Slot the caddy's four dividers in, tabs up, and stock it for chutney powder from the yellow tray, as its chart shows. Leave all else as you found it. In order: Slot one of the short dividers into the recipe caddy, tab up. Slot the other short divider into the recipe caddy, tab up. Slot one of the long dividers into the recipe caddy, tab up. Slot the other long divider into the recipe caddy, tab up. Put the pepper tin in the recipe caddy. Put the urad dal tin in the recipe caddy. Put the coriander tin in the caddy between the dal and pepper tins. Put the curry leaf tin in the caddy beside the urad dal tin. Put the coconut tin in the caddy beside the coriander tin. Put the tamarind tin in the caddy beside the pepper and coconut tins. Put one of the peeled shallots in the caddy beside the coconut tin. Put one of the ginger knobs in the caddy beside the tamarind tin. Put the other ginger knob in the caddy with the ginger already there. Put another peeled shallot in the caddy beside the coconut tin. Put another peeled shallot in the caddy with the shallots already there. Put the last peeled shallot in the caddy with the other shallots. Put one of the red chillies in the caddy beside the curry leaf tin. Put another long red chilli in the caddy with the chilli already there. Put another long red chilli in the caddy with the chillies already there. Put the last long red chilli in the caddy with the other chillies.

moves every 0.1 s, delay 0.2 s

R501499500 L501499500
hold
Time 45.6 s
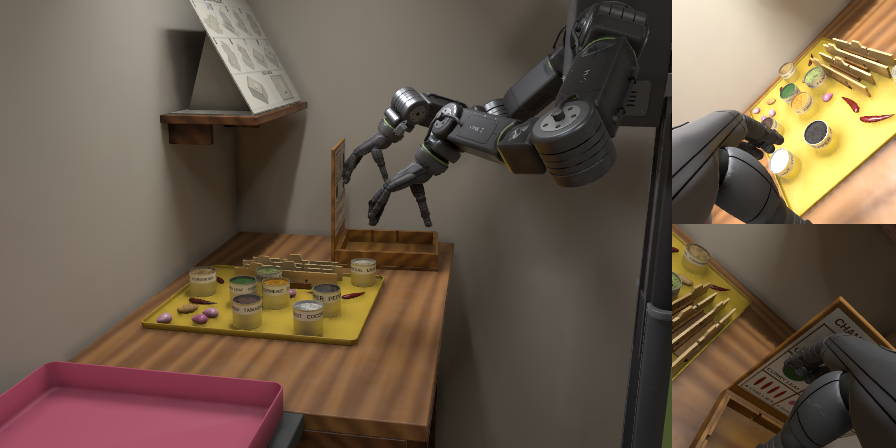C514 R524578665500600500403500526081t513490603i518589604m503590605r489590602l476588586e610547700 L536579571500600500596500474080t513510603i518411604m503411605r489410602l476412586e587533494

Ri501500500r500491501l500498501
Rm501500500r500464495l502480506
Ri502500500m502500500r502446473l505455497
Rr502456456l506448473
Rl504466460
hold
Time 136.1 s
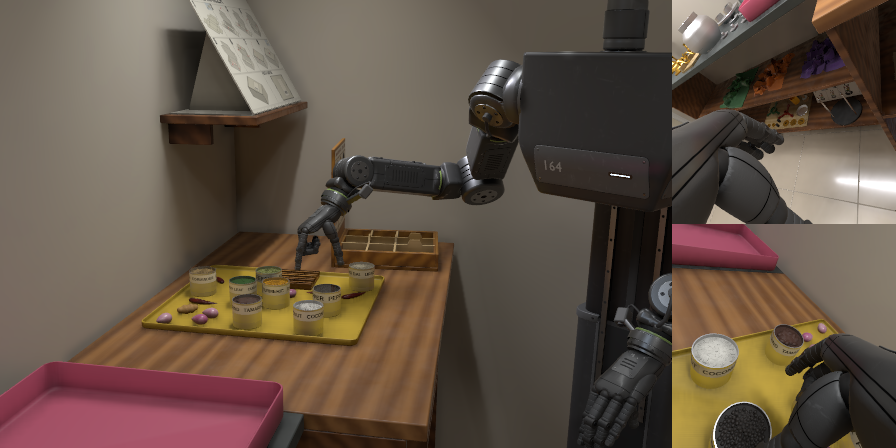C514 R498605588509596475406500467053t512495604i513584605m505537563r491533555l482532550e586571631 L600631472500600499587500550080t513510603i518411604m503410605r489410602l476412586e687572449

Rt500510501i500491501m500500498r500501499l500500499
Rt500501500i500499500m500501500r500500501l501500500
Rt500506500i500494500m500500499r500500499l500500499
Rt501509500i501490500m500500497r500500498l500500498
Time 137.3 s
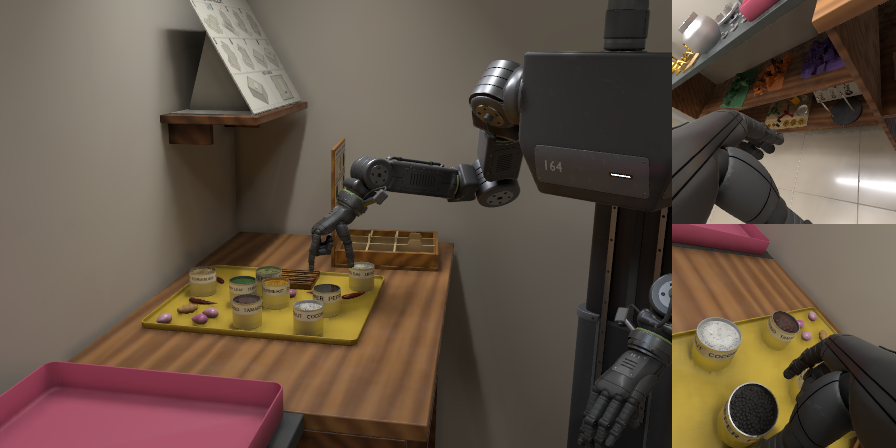C514 R503606589505598483403500475047t513498605i513580606m505537562r492534555l482533550e592571630 L600631472500600500587500550080t513510603i518411604m503410605r489410602l476412586e687572449

R493529488
R496529492500501501500
R499525496
R500520499
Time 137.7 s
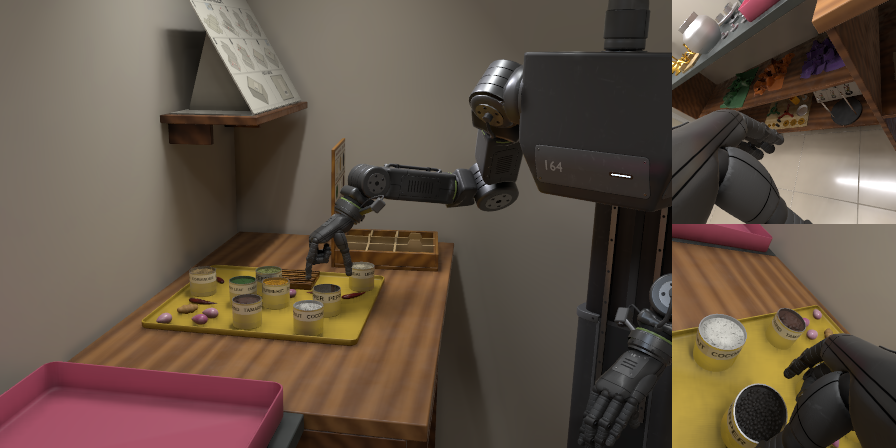C514 R501611587505598483403500475048t513498605i513580606m505537562r492534555l482533550e590574628 L600631472500600499587501550080t513510603i518411604m503410605r489410602l476412586e687572449

R501512500
hold
hold
R500501500
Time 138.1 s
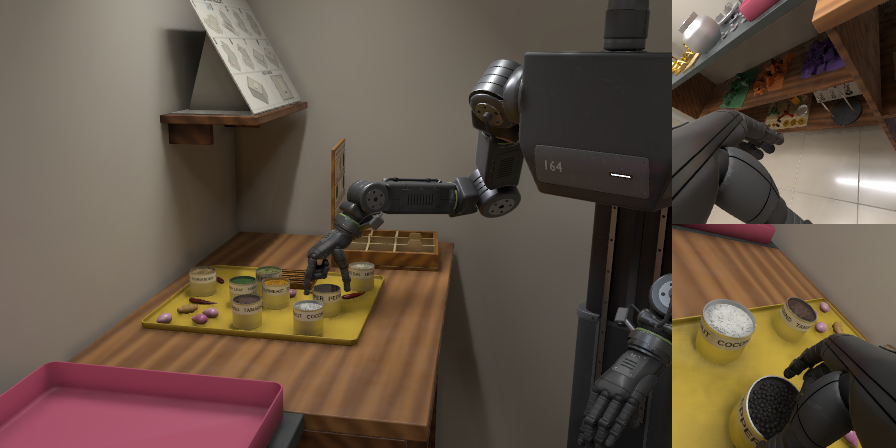C514 R501618586504598483403500475048t513498605i513580606m505537562r492534555l482533550e591576626 L600631472500600500587500550080t513510603i518411604m503410605r489410602l476412586e687572449

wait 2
Rt500501500i500499500
Rt500503500i500497500
Rt500503500
Rt500503500i500497500
Rt500503500i500497500
Ri500497500
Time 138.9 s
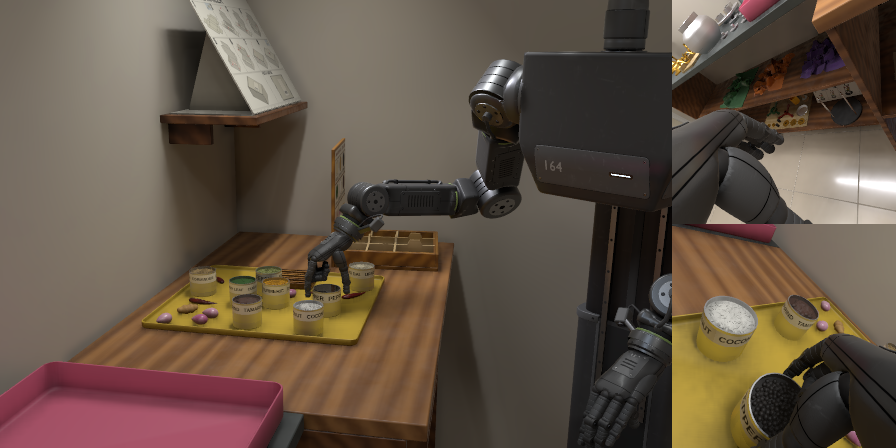C514 R501619586504598483403500475043t513501605i513576606m505537562r492534555l482533550e591576626 L600631472500600500587500550080t513510603i518411604m503410605r489410602l476412586e687572449

Rt500503500i500497500
Ri500497500
Rt500502500i500497500
Rt500502500i500497500
Rt500502500i500497500
Ri500502500
Ri500498500
Rt500507500i500492500m500500498r500500499l500500499
Rt501513500i501485499m500500497r500500497l501500498
Rt501514499
Rt501515499i501486498m500500497l501500498
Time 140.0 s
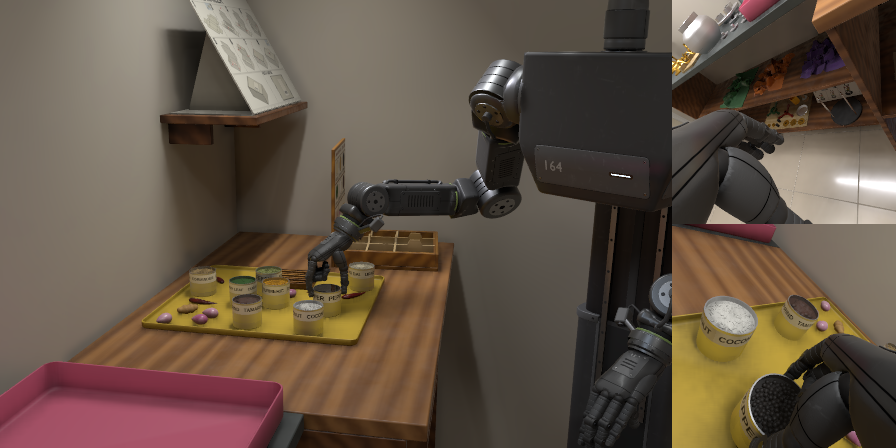C514 R501619586504598483403500475035t513506605i513570606m505537562r492534554l482533549e591576626 L600631472500600500587500550080t513510603i518411604m503410605r489410602l476412586e687572449

R500499500i501486498m500500497r500500498l500500498
R500497500i501485498r500500498
R500488500m500500497r500500498l500500498
R501477501
R503464507500501500500m500500498r500500498l500501498
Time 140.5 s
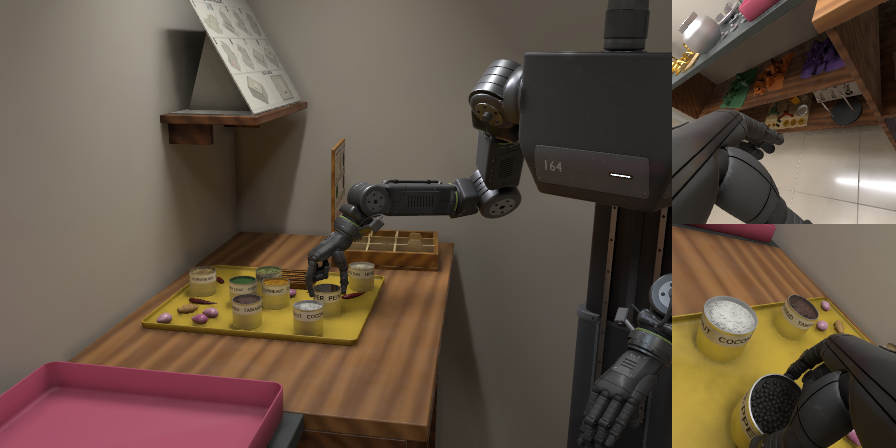C514 R501619586504598483403500475034t513507605i513570605m505537557r492534551l482533546e591576626 L600631472500600500587500550080t513510603i518411604m503410605r489410602l476412586e687572449

R506456516500504500500m500500498
R511462533500509500500
R516473549500513500500m500501498r499501499l500501499
R519485562500517500500e537492495
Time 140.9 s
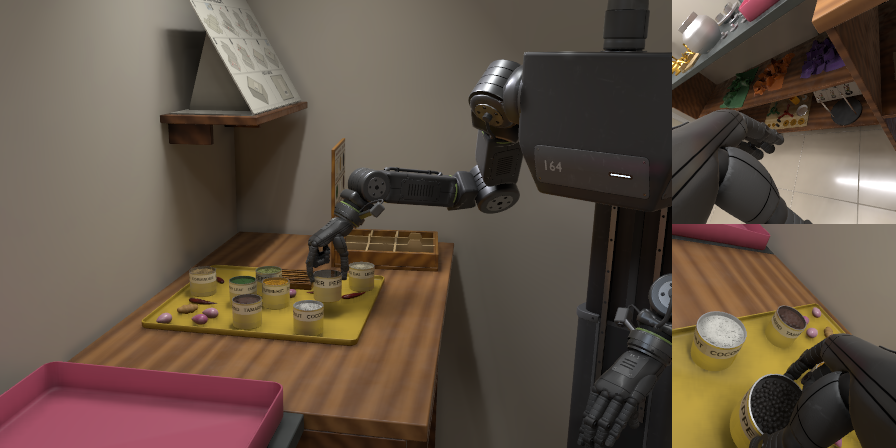C514 R501610588504598483403500477034t513507605i513570605m505537555r492534549l482534544e591573628 L600631472500600500587500550080t513510603i518411604m503410605r489410602l476412586e687572449

R520491568501518500500e538498488
R521495570501519500500e536499486
R522497571501520499500r500501499l500500499
R522498571500520499500
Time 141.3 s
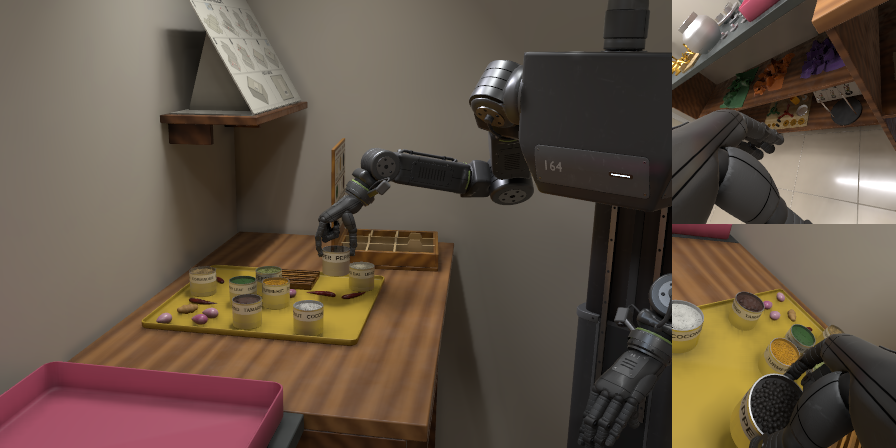C514 R506603604501598482400499492034t513507605i513570605m505538553r491534548l482535543e601570628 L600631472500600499587500550080t513510603i518411604m503410605r489410602l476412586e687572449

R522498571500520500500
R522498571501520500500
R521497571501520500500e513498495
R521497571501520500500e506504493
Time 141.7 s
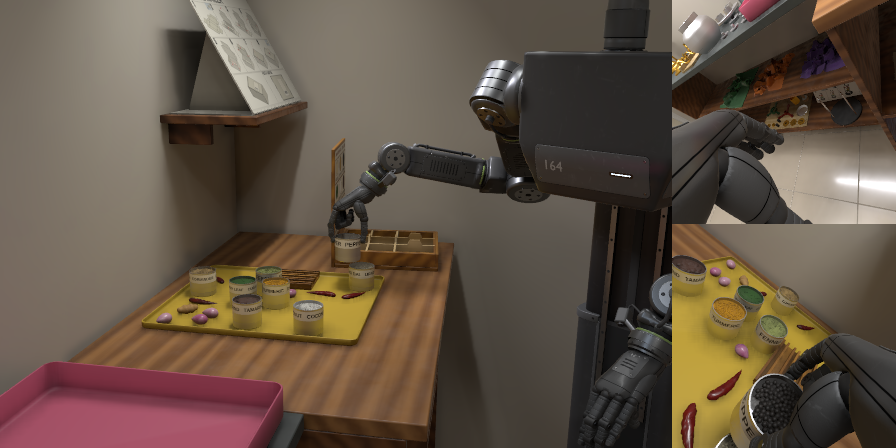C514 R513602626498598482401500513034t513507605i513570605m505538553r491535547l482535543e610568626 L600631472500600500587500550080t513510603i518411604m503410605r489410602l476412586e687572449

R521497571501519500500e502504496
R520498571500519500500
R517498572501518500500
R514499573501518500500e484503506
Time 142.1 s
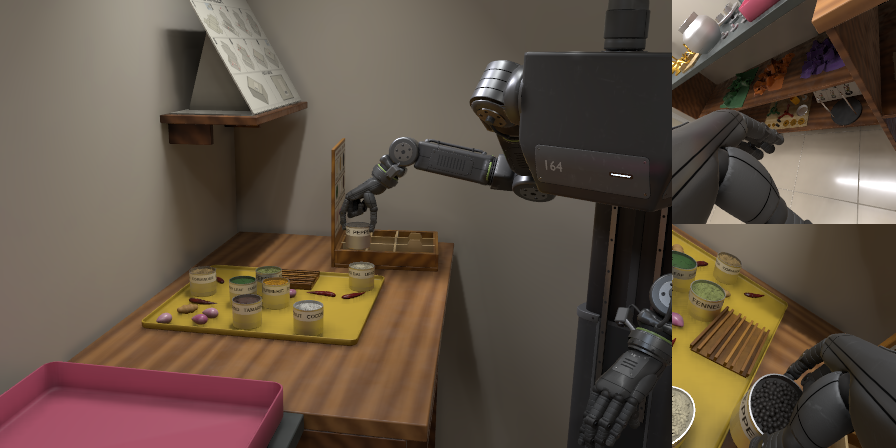C514 R519601648494598483406500533034t513507605i513570605m505538553r491535547l482535543e613568624 L600631472500600500587501550080t513510603i518411604m503410605r489410602l476412586e687572449

R510500573501517500500e477503509
R506501572500516500500
R503503572500515500500
R499503572501513500500
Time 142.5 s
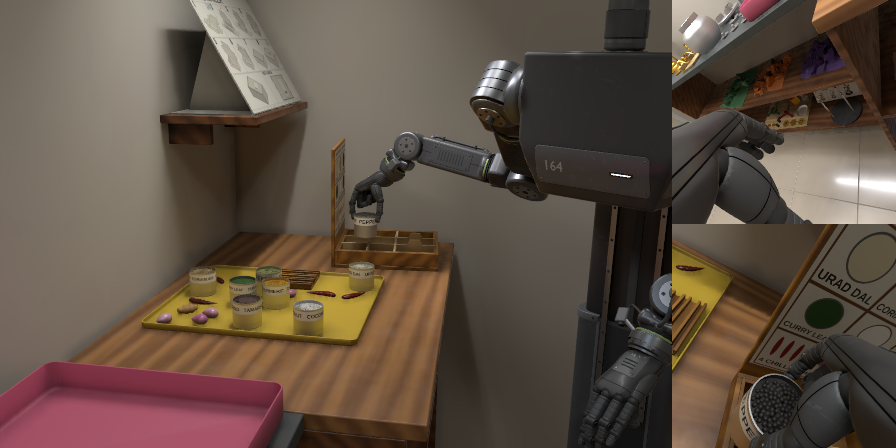C514 R524600671491598485414500550034t513507605i513570605m505538553r491535547l482535543e610568626 L600630472500600499587501550080t513510603i518411604m503410605r489410602l476412586e687572449

R496504570501512499500
R494503562501510499500
R494503550501508499500
R495501532
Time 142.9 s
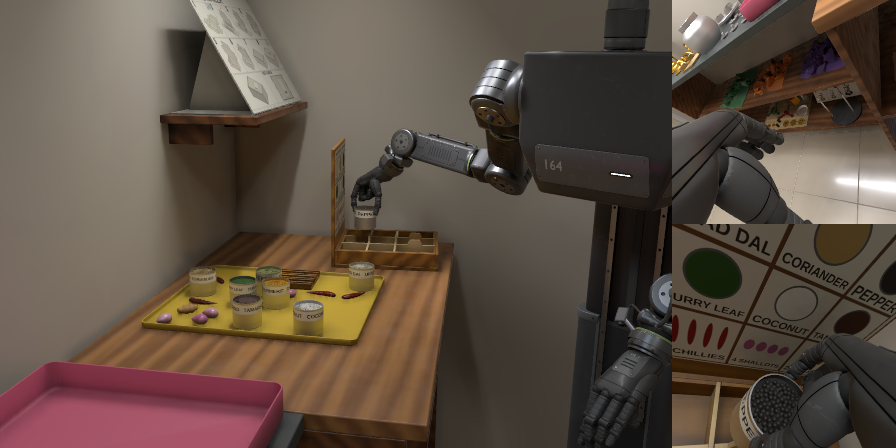C514 R525601693488598485422500562034t513507605i513570605m505538553r491535547l482535543e600564633 L600631472500600499587501550080t513510603i518411604m503410605r489410602l476412586e687572449

R497501516502503500500
hold
hold
R500499500
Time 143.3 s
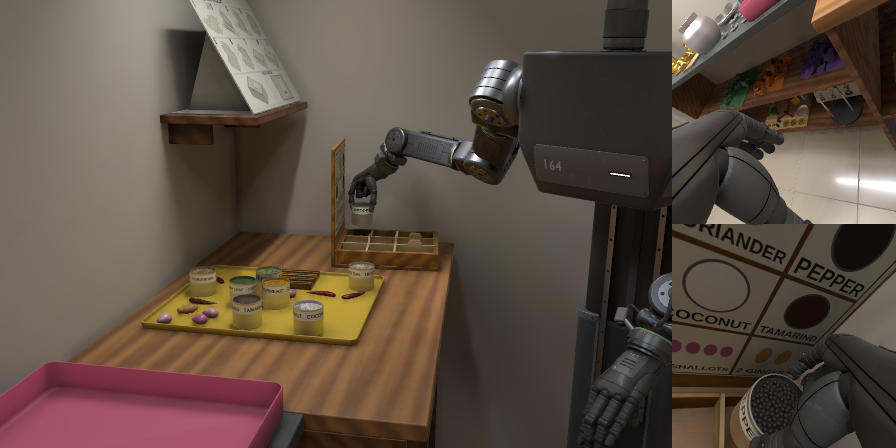C514 R523602706488598486426500567034t513507605i513570605m505538553r491535547l482535543e591560638 L600631472500600499587501550080t513510603i518411604m503410605r489410602l476412586e687572449

hold
hold
R498506499500500499500
R496513499
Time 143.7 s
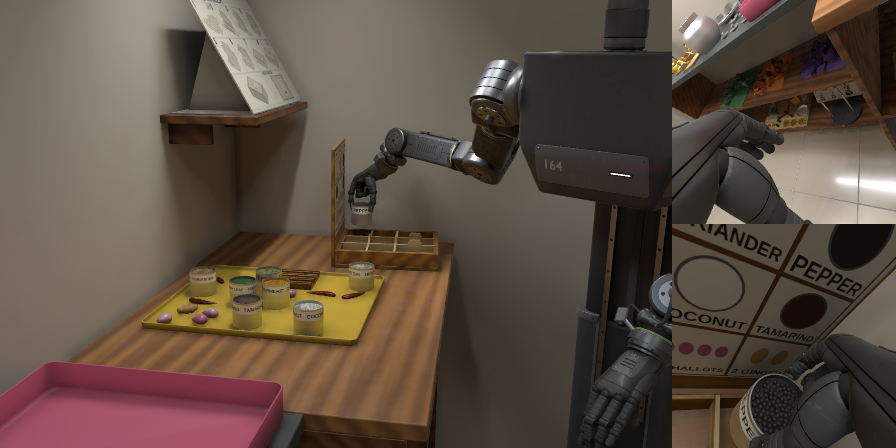C514 R523602707488598487427500568034t513507605i513570605m505538553r491535547l482535543e591560638 L600631472500600499587501550080t513510603i518411604m503410605r489410602l476412586e687572449

R496517499
R496517499501500499500
R497515499
R499513499
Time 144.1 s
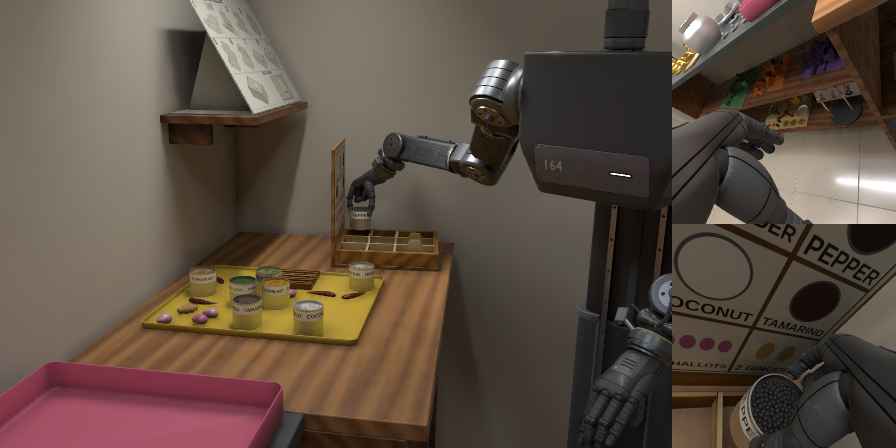C514 R522606707489599487427500568034t513507605i513570605m505538553r491535547l482535543e589561638 L600631472500600499587501550080t513510603i518411604m503410605r489410602l476412586e687572449

R500513499
R500513499
R500513499
R500513499
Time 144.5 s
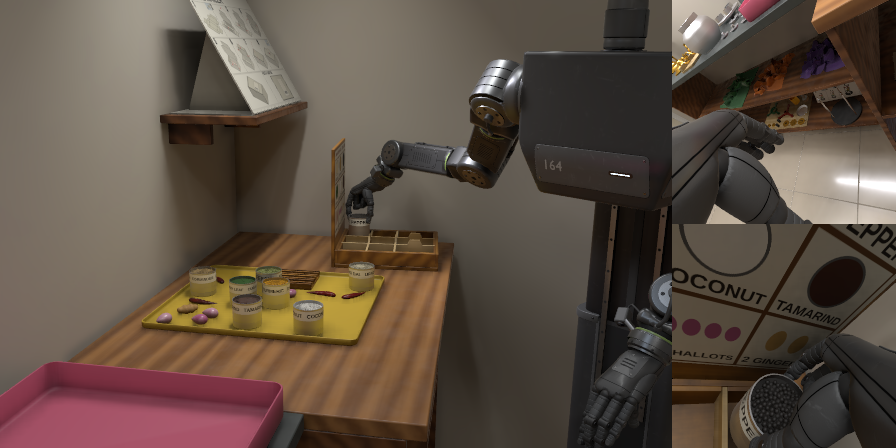C514 R522611707489599488427500568034t513507605i513570605m505538553r491535547l482535543e587562637 L600631472500600499587501550080t513510603i518411604m503410605r489410602l476412586e687572449

R501513499
R500512499
R500508499
R500504499
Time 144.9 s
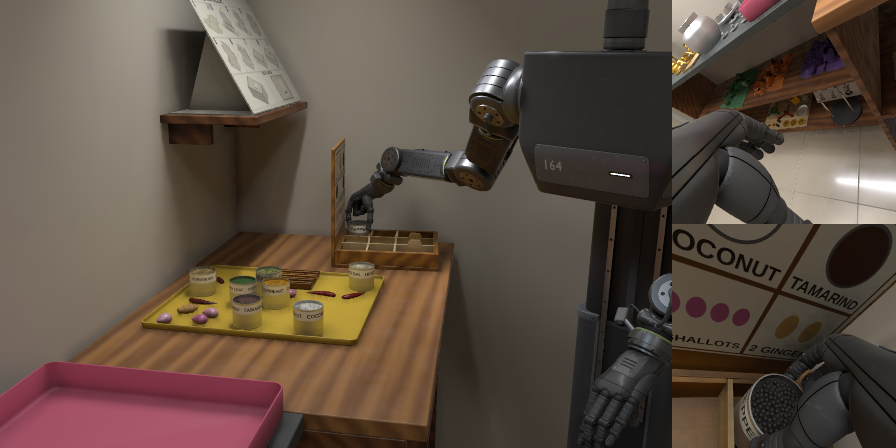C514 R522615707489599488427500568034t513507605i513570605m505538553r491535547l482535543e586563637 L600631472500600499587501550080t513510603i518411604m503410605r489410602l476412586e687572449

hold
hold
hold
hold
hold
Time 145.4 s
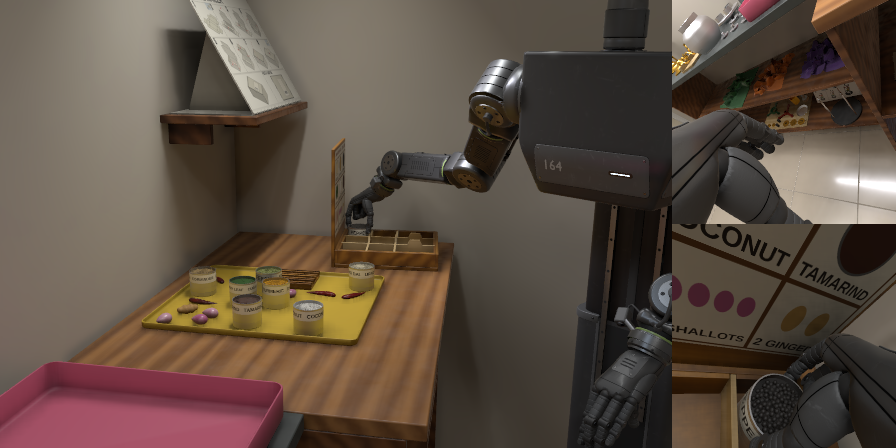C514 R521617707489599488427500568034t513507605i513570605m505538553r491535547l482535543e585564636 L600631472500600499587501550080t513510603i518411604m503410605r489410602l476412586e687572449

hold
R501498499
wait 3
R500499499t500511499i501489499r500501500
R500500499t500504500i500496500
R500499499t500499500i500501500r500499500
R500497499t500499500r500499500
R500488498t500498500i500502500
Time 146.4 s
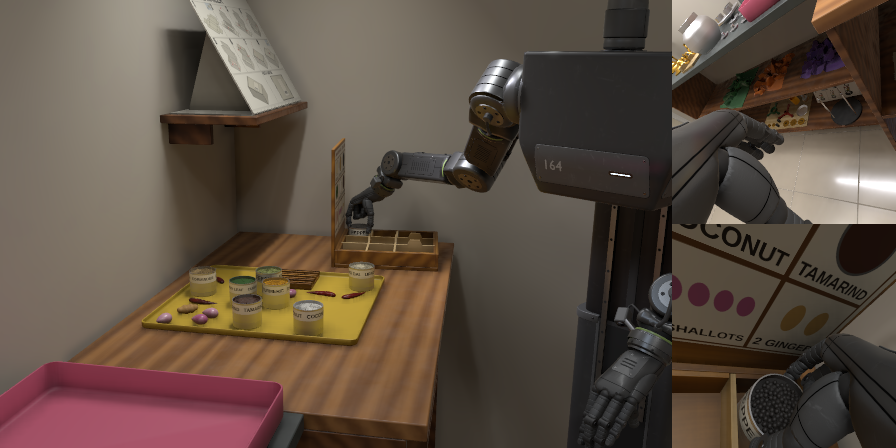C514 R522617707489599488427500568036t513506605i513570606m505538553r492536547l482535543e585564636 L600631472500600499587501550080t513510603i518411604m503410605r489410602l476412586e687572449

R501479497t500498500i500502500
R506471488500499500500t500495500i500507500m500500501r500500501l500500501
R512468476499498500500m500499505r500498502
R519472459499496500500t500498500m500500505r500499505l500499503
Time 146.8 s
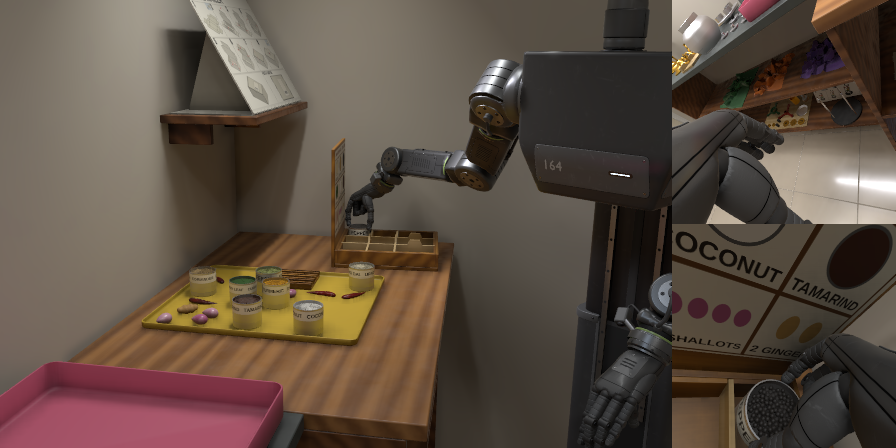C514 R522614707489599488427500568039t513503605i513573606m505538553r492535547l482535543e586564637 L600631472500600499587501550080t513510603i518411604m503410605r489410602l476412586e687572449

R523480445499494500500m500500505l501497504
R521488434500492500500m500500505r500500503l501498505
R515493427499490500500r500500502
R507496423499488501500r500500502
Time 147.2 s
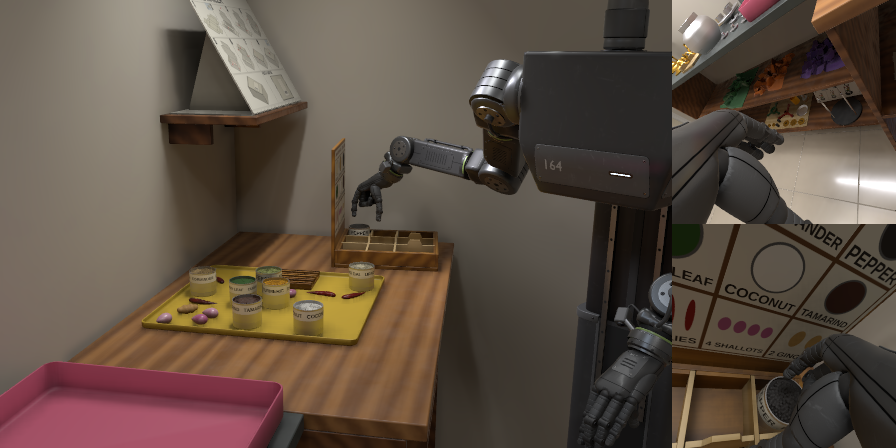C514 R527606695490599488424500565045t513500605i513578606m505537558r492534552l482533546e598565633 L600631472500600499587501550080t513510603i518411604m503410605r489410602l476412586e687572449

R501499422498486500500m500500501l500500501
R497500422498486501500m500500501r500500502l500500501
R494501422498485500500l500500501
R491501423499485501500t500499500
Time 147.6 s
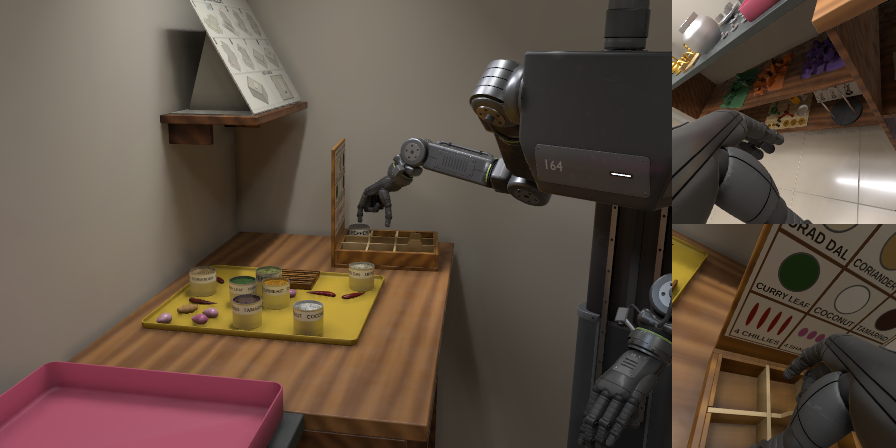C514 R529604672491599487417500555045t513501605i513578606m505537562r492534554l482532549e612569624 L600631472500600499587501550080t513510603i518411604m503410605r489410602l476412586e687572449

R490501423499485500500e510513477
R489502424499485500500
R489502426498485500500e508506486
R490501434498486501500e508499495
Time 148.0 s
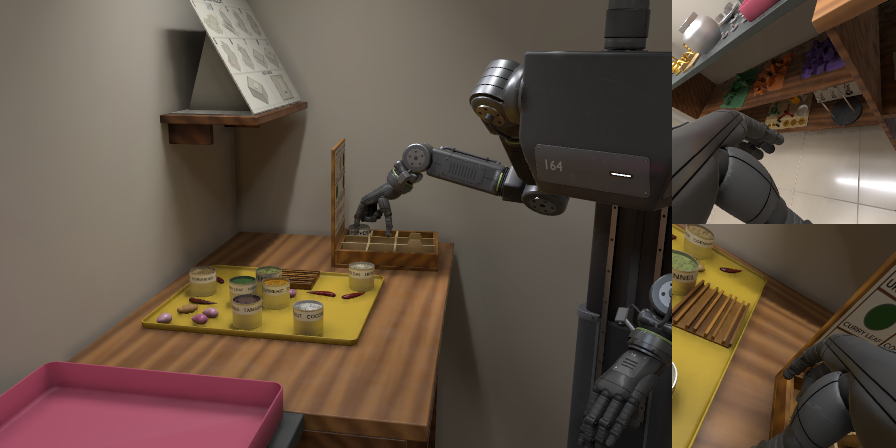C514 R527605649493599486409500542045t513500605i513578606m505537562r492534555l482532550e617573616 L600631472500600499587501550080t513510603i518411604m503410605r489410602l476412586e687572449

R492501445498489501500e506497498
R495501464499492500500
R497501480
hold
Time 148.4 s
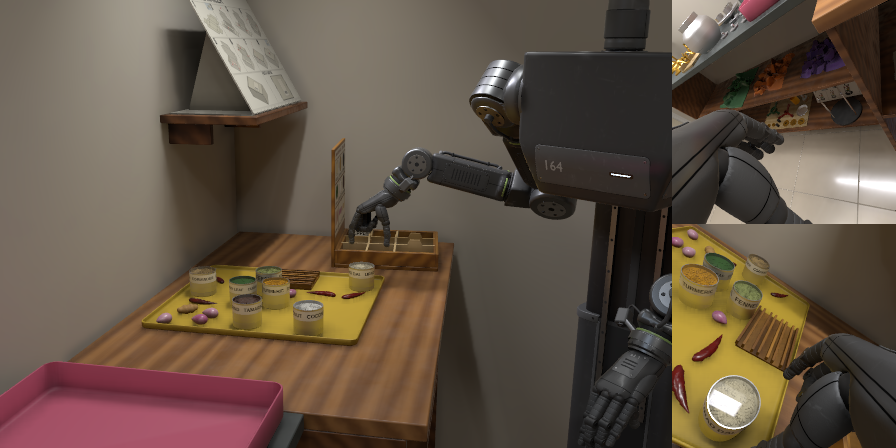C514 R524605629495599484404500529046t513499605i513578606m505537562r492534555l482532550e620574613 L600631472500600500587500550080t513510603i518411604m503410605r489410602l476412586e687572449

hold
hold
hold
hold
hold
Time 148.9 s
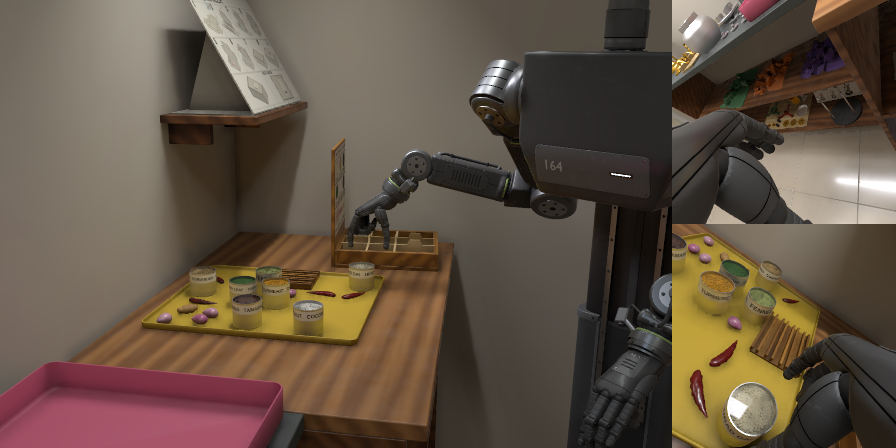C514 R523606626496599483404500526046t513499605i513578606m505537562r492534555l482532550e620574613 L600631472500600500587501550080t513510603i518411604m503410605r489410602l476412586e687572449

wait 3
R493511497t500499500i500502500
R487522494500500501500
R487530493t500499500
R492530495
R497526498
R499520499e500501498
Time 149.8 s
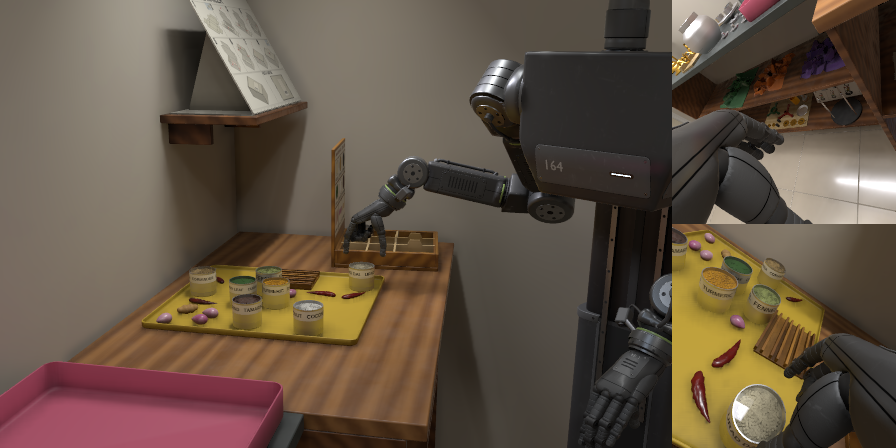C514 R521610624495598483404500526048t513499605i513580605m505537562r492534555l482532550e618576611 L600631472500600500587501550080t513510603i518411604m503410605r489410602l476412586e687572449

R500513500e501499501
R500507500
hold
hold
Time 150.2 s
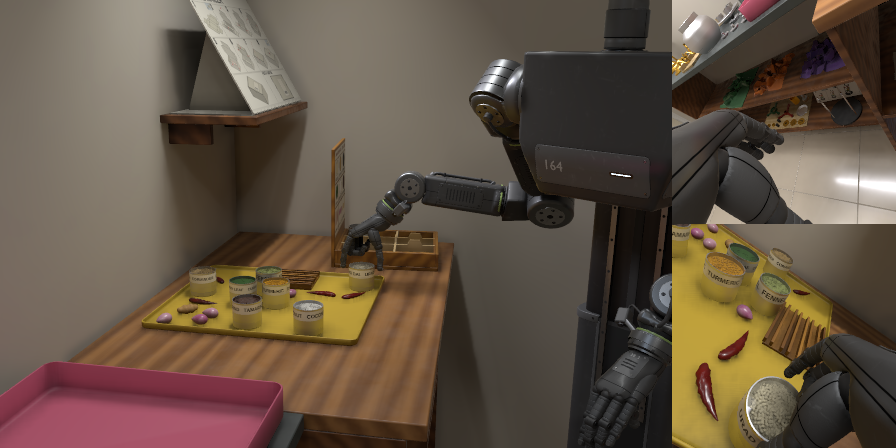C514 R520618624495598483404500526048t513498605i513580605m505537562r492534555l482532550e617578610 L600631472500600500587501550080t513510603i518411604m503410605r489410602l476412586e687572449

hold
Rt500502500i500498500
Rt500504500i500495500
hold
Rt500503500i500496500
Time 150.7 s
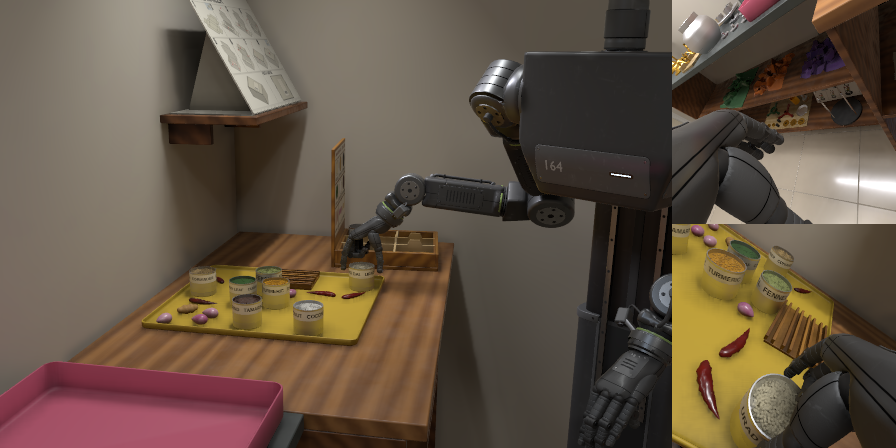C514 R520618624495599483404500526046t513499605i513579606m505537562r492534555l482532550e617577610 L600631472500600500587501550080t513510603i518411604m503410605r489410602l476412586e687572449

Rt500503500i500496500
Rt500503500i500496500
Rt500503500i500496500
Rt500503500i500495500
Rt500503500
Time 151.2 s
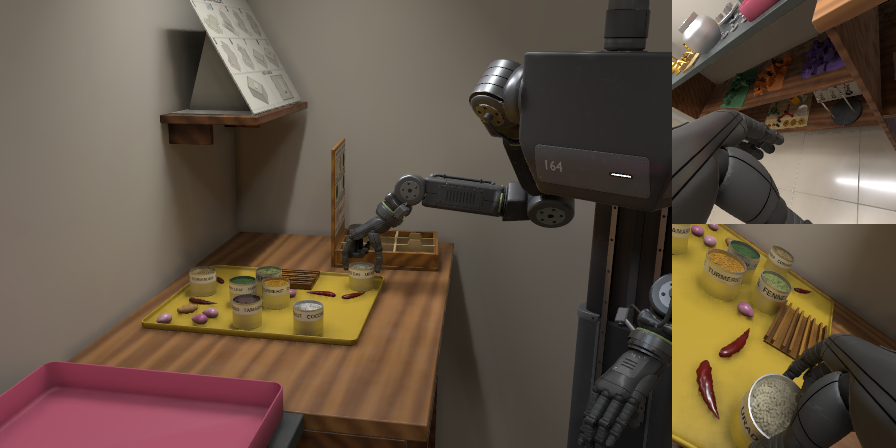C514 R520618624495599483404500526038t513504605i513572605m505537562r492534555l482532550e617577610 L600631472500600500587501550080t513510603i518411604m503410605r489410602l476412586e687572449

Rt500501500i500498500
Rt500506500i500493500m500500499r500500499l500500499
Rt501512500i501487499m500500497r500500497l501500498
Rt501515499i501485498
Rt501516499i501485498m500500497l501501498
R500497500i501485498m500500497r500500498l501500498
R500489502500501500500r500500498
